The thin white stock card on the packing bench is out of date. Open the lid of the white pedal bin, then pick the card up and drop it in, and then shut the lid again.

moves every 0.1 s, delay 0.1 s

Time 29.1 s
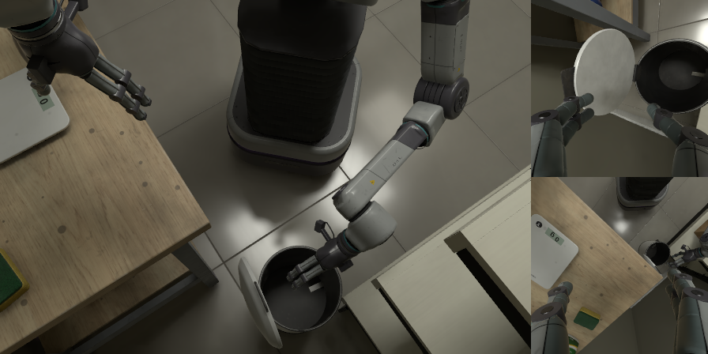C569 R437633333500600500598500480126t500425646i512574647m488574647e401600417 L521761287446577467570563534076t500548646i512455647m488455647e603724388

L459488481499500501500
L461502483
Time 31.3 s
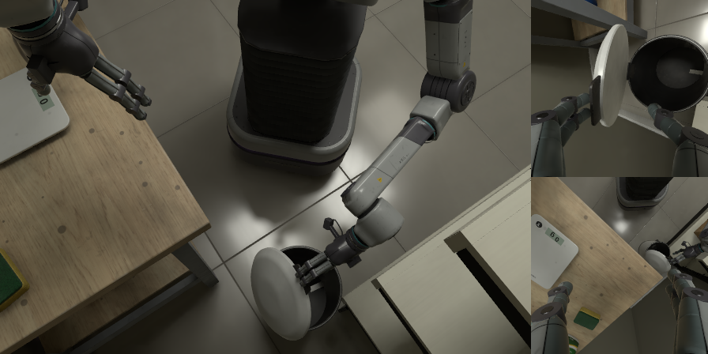C569 R437633333500600500598500480126t500425646i512574647m488574647e401600417 L531771291446576464569565532078t500548646i512453647m488453647e609726395

L525533513498499501500
L526540513498499500500
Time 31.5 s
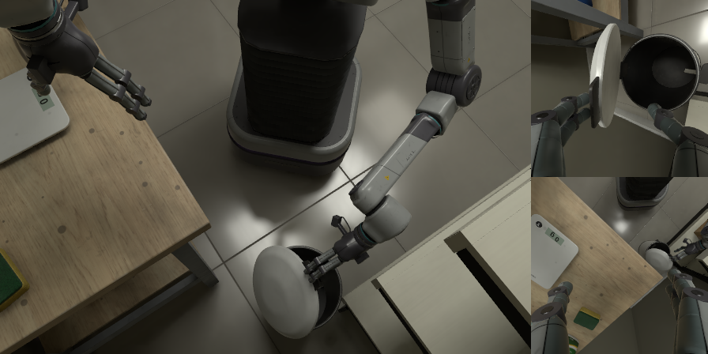C569 R437633333500600500598500480126t500425646i512574647m488574647e401600417 L536777294445575463568565532078t500548646i512453647m488453647e613726399

L522543511498498500500
L520545510497498500500
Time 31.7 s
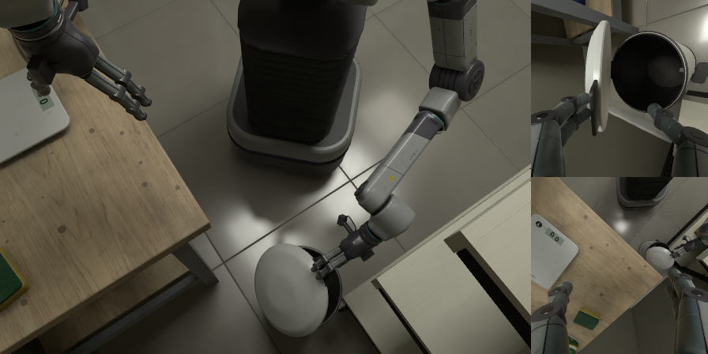C569 R437633333500600500598500480126t500425646i512574647m488574647e401600417 L541785296446575462568566532078t500548646i512453647m488453647e616726403

L515548509497498500500
L512549507497498500500
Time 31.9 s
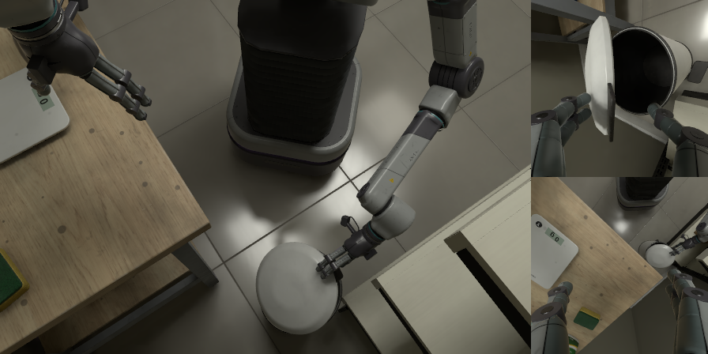C569 R437633333500600500598500480126t500425646i512574647m488574647e401600417 L545795298446574460568567531078t500548646i512453647m488453647e616727405

L507548505497497500500
L505546503497497500500
